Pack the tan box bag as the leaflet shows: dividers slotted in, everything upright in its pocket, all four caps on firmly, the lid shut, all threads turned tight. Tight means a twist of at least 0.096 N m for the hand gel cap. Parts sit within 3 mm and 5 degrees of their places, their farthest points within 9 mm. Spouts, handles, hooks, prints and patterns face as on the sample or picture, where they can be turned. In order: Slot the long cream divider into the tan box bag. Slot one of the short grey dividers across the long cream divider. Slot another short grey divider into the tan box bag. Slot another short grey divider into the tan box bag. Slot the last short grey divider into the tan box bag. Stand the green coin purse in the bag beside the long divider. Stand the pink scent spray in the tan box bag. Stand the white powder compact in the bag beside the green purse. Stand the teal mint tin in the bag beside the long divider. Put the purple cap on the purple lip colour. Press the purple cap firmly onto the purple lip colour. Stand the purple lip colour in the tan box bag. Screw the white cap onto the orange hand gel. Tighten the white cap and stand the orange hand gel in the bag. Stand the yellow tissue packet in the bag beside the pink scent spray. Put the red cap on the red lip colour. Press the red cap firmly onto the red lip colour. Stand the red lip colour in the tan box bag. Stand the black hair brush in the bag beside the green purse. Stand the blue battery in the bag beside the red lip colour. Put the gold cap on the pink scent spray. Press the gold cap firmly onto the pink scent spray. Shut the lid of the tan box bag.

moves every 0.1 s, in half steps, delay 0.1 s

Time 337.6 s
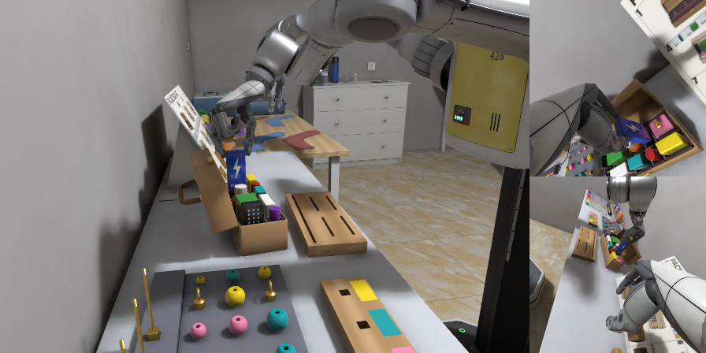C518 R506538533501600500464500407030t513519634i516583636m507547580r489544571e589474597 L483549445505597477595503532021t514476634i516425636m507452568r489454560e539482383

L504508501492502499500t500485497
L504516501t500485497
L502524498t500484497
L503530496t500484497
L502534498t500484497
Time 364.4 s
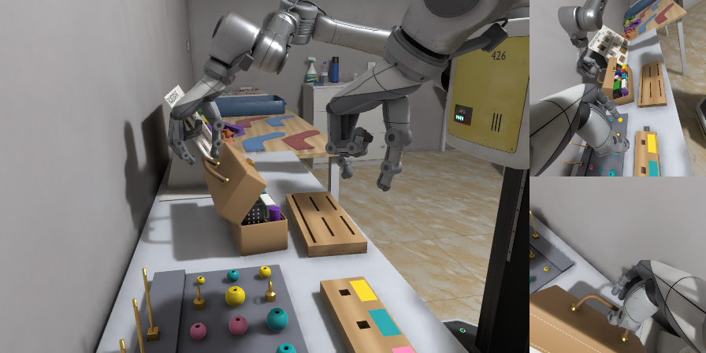C518 R468548428511599503404512474030t515527634i525574635m507574635r489544571e522481516 L533538365500600500563500422026t514479635i516420636m507453580r489457571e624476303

R503518505e498508498
R504506503e499504496
hold
Rt500502500i500498500m500499500
Rt501505500i500495500m500495500
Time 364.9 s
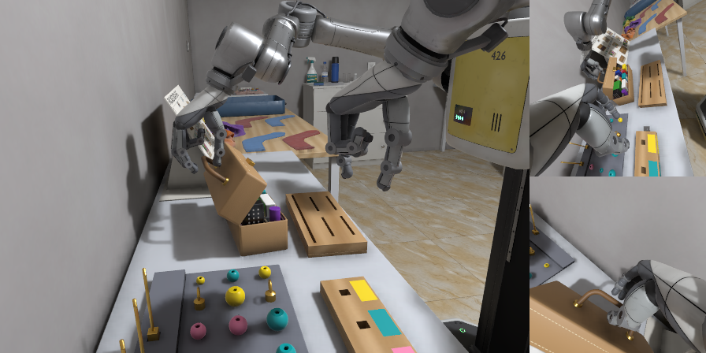C518 R469550428511599503404512474030t515528634i525574635m507573635r489544571e521481516 L533538365500600500563500422026t514479635i516420636m507453580r489457571e624476303

Rt501505500
Rt501505500i500495500m500495500
Rt501504500i500495500m500495500
Rt501504500i500495500m500495500
Rt501504500i500495500m500495500
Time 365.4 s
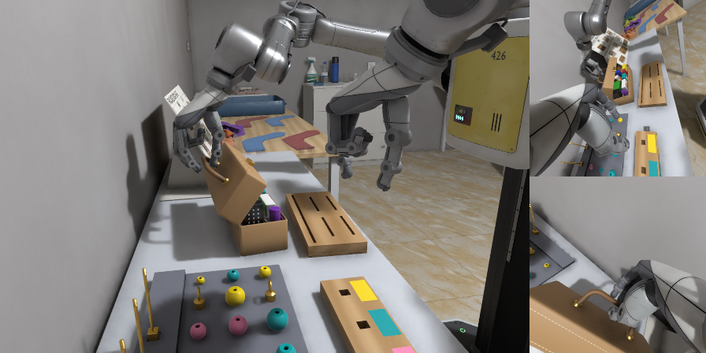C518 R469550428511599503404512474014t516535634i526565635m507565635r489544571e521481516 L532538365500600500563500422026t514479635i516420636m507453580r489457571e624476303

Rt501504500i500495500m500495500
Rt501504500
Rt500502499m500499499
Rt500506498i499497498m500497498r500500498
Rt500506498r500500497
Rt500506498i500497499r500500497
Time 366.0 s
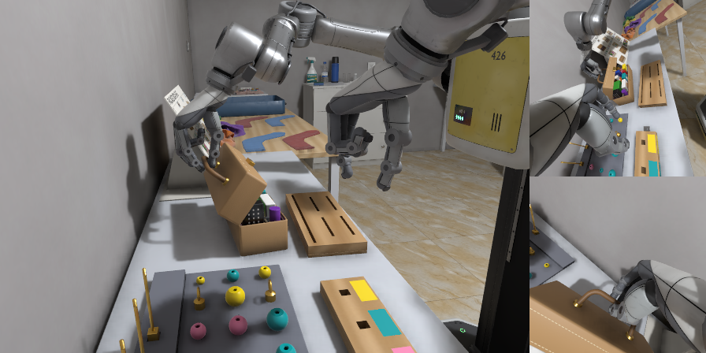C518 R469551428511599503404512474005t517539634i525560635m507560635r489544570e521481516 L532538365500600500563500422026t514479635i516420636m507453580r489457571e624476303

Rt500505499i500498500r500500497
R502496502500500502500t500505499r500500497
R506494503497500504500t500505498r500500497
R511492504497500508500t500506498i499497499r500500497
R517492507496500509500
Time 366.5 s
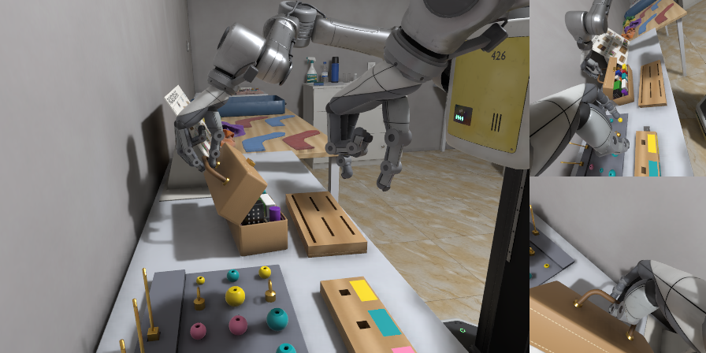C518 R469550428510600502404510474005t517539634i526560635m507560635r489544565e522481517 L532538365500600500563500422026t514479635i516420636m507453580r489457571e624476303

R521492508498500512500t500506498r500501498
R529490509497500516500
R534490512494500519500
R542492514494500523500t500506498r500501499
R544494514494500523500t500506498e503506527
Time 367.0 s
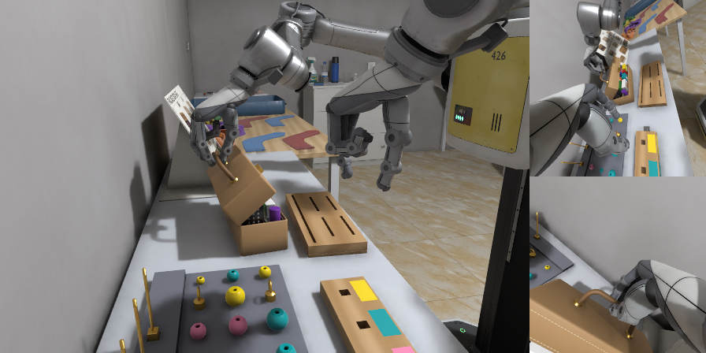C518 R476548430493600498404492474005t517539634i525560635m507560634r489545563e523481525 L532538365500600500563500422026t514479635i516420636m507453580r489457571e624476303

R544498514494500523500t500506498e502510521
R540500513494500521500t500506499e500516520
R537502511494500519500t500506499m500498500e498520512
R533504510495500517500t500507498e497522506
R527506509496500513500t500507498e497520504
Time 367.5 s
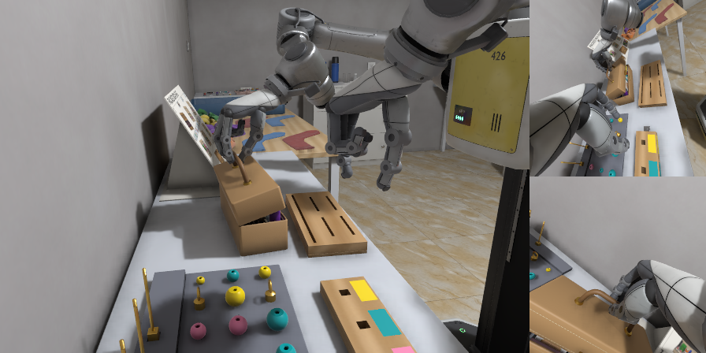C518 R485549433475597493407474475005t517539634i525560635m507560635r489546562e523484530 L532538365500600500563500422026t514479635i516420636m507453580r489457571e624476303

R523504508496500511500t500507498i500498499e498518502
R517502505496500509500t500507498e498512502
R513502504499500506500t500506498
R511500504499500504500t500506498
R509500504t500506498
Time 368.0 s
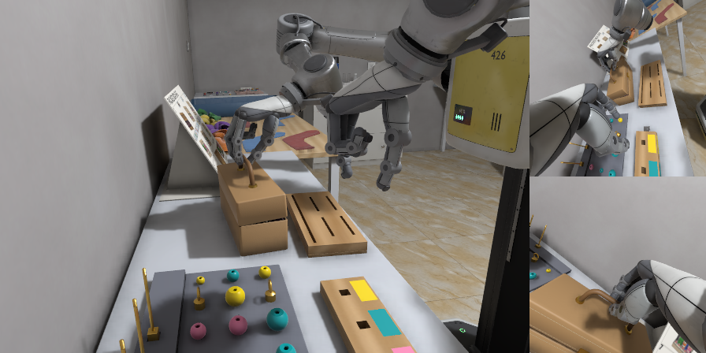C518 R489551434466594491410465476005t517539634i525560635m507560635r489546562e522488531 L532538365500600500563500422026t514479635i516420636m507453580r489457571e624476303

R508498503500500502500t500506498
R506498503500500502500t500507498
R506498503t500507498m499497499
R506498503500500502500t500506498
Rt500506498
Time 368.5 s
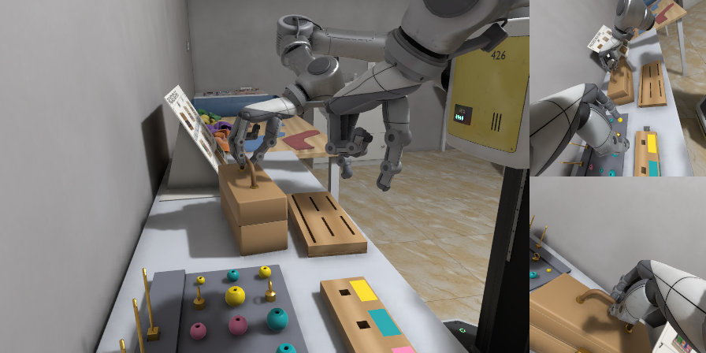C518 R490551434464593491410463476005t517539634i525560635m506560635r489546562e522489531 L532538365500600500563500422026t514479635i516420636m507453580r489457571e624476303

Rt500506498
R504498503t500507498i500498500
R506498503t499507498
Rt499507498
Rt499506498i499497499
R506498503t499506498m500496498
R506500503500500502500t499504499m500497499
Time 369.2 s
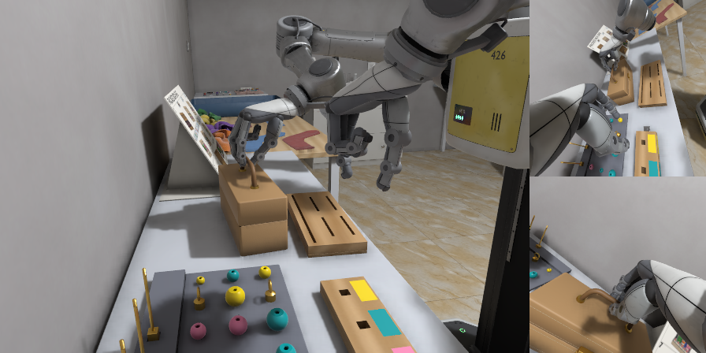C518 R490551434464593491410463476004t517540634i526561636m506561636r489546562e522489531 L532538365500600500563500422026t514479635i516420636m507453580r489457571e624476303

Rt500501500i500499500m500499500
R504498503t500499500i501500500m499500500
Ri500501500m500501500
Rt500498500
Rt500498500i500501499m500501499
Rt499496500i500503499m500503499
Rt499494500i500508499m500507499r500499503
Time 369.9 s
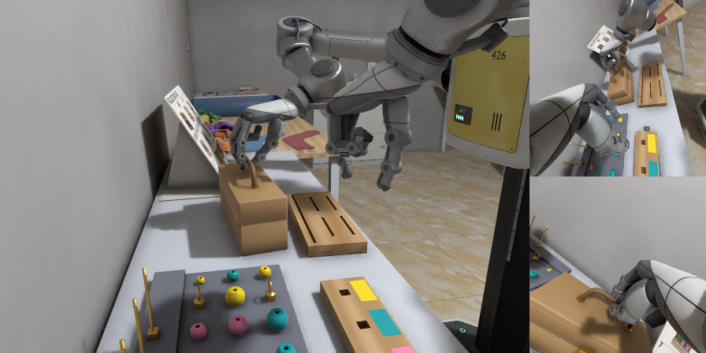C518 R490552434463593490411462476009t517538634i526563635m506563636r489546562e522490531 L532538365500600500563500422026t514479635i516420636m507453580r489457571e623476303

Ri500507500r500499505
Ri500503500m500503500r500499506
Rr500499505
Rr500499504
hold
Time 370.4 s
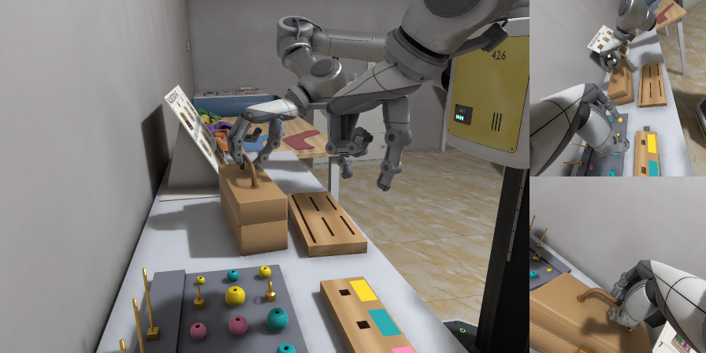C518 R490551434463593490411462476020t516533634i526569635m506569635r489544569e522490531 L532538365500600500563500422026t514479635i516420636m507453580r489457571e623476303

hold
R502476502
R503454505500498500500m501500500
R506438521505490497500e520448536
R513436543509480494500e533440563
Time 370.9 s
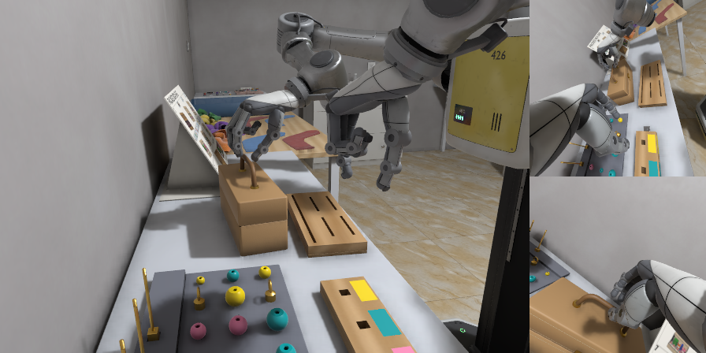C518 R491544435464593491411463473020t516533634i526569635m507569635r489543571e524484534 L532538365500600500563500422026t514479635i516420636m507453580r489457571e623476303

R519440577512470490500e554440603
R524450602515464486500e574446629
R527460619515464486500e591454636
R529468623512466488500e601466626
R530478623512466488500e609474617
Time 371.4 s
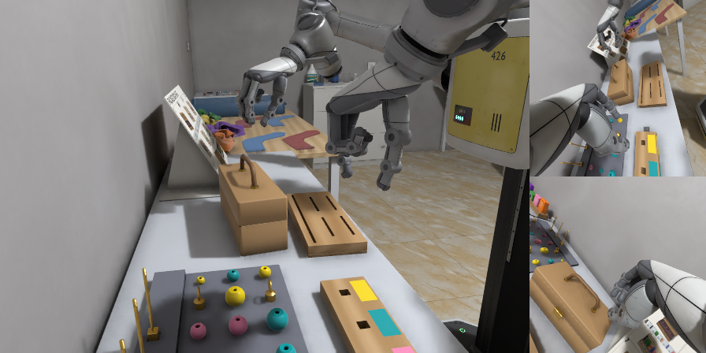C518 R497532461476597493421476444020t516533634i526569635m507569635r489543571e544471565 L533538365500600500563500422026t514479635i516420636m507453580r489457571e623476303

R530484623510466488500e616476602
R530490625511466486500
R528494627511466486500
R528500625509464485500
R527508621509464485500
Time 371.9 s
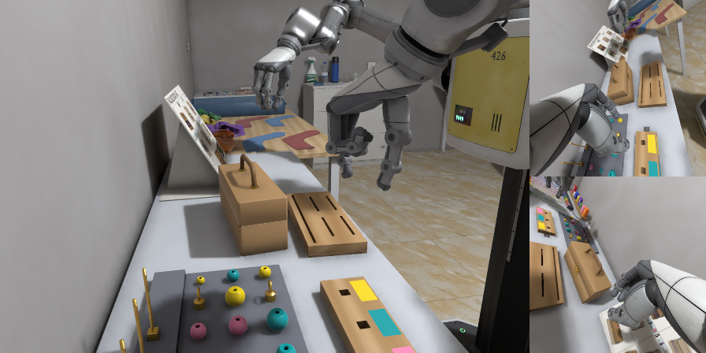C518 R505530493488599497440490420020t516533634i526569635m507569635r489543571e574467588 L533538365500600500563500422026t514479635i516420636m507453580r489457571e623476303

R525518606509464485500
R523526585507466485500
R514532557504474487500
R508532532504482491500
R506520513
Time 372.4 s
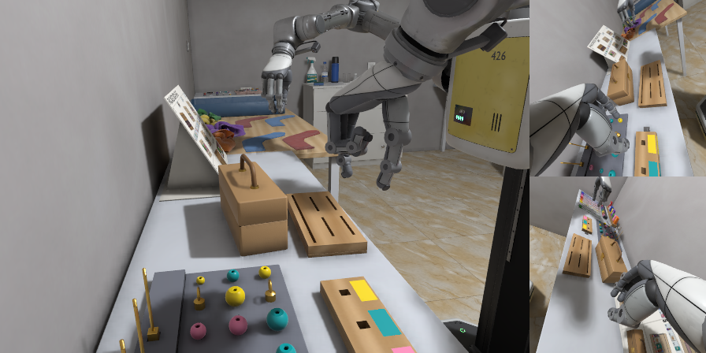C518 R509537512499600498462498407020t516533634i526569635m507569635r489543571e583470593 L532538365500600500563500422026t514479635i516420636m507453580r489457571e623476303

R503506505502496498500
hold
hold
R502500500
hold
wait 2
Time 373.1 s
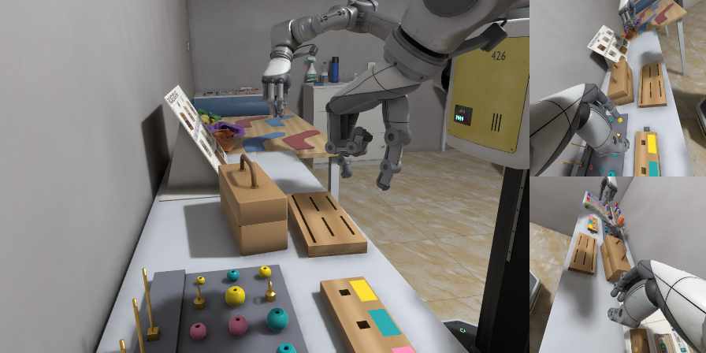C518 R510538513499600499464499407020t516533634i526569635m507569635r489543571e582470593 L532538365500600500563500422026t514479635i516420636m507453580r489457571e623476303

hold
R502498498
hold
hold
hold
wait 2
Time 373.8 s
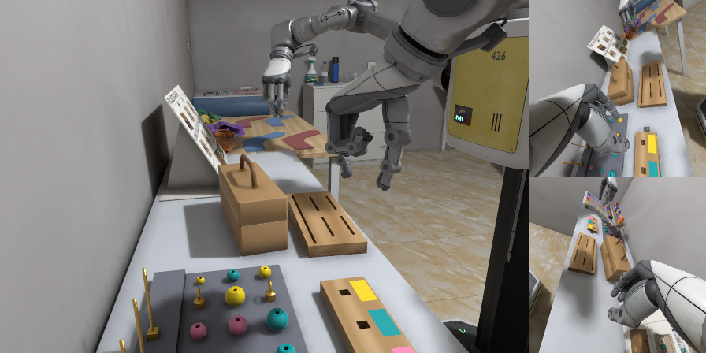C518 R510538513499600499464499407020t516533634i526569635m507569635r489543571e582470593 L532538365500600500563500422026t514479635i516420636m507453580r489457571e623476303

hold
hold
hold
hold
hold
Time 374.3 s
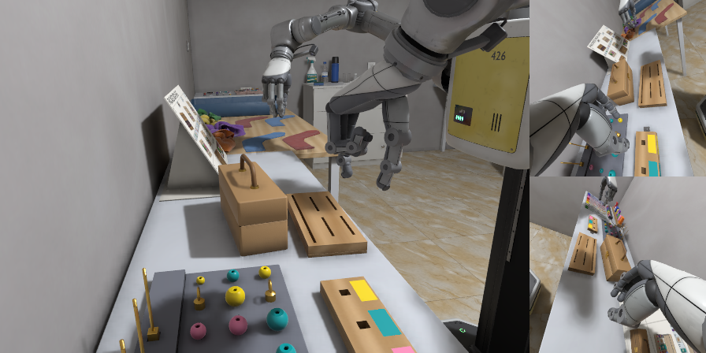C518 R510538513499600499464499407020t516533634i526569635m507569635r489543571e582470593 L532538365500600500563500422026t514479635i516420636m507453580r489457571e623476303

done
